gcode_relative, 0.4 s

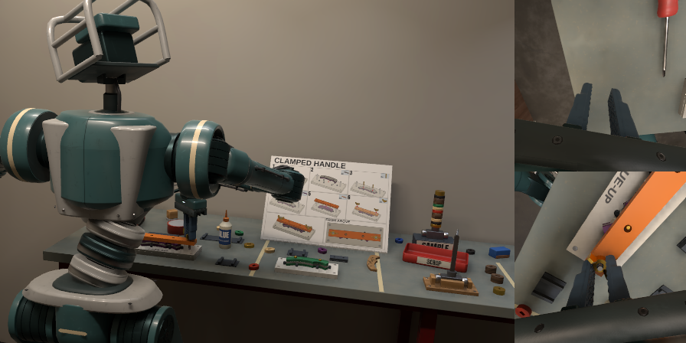R 356 -94 866, 1 0 -100, 66 75 0, 16. L 438 274 902, 0 -1 -100, -35 -94 1, 22. Base. Camera -1073 -529 1388, 96 16 -21, 17 -98 5

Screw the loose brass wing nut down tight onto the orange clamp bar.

T1 G91 G1 X0.0 Y-0.4 Z-0.1 A0.4 B0.1 C-21.4 S9.7
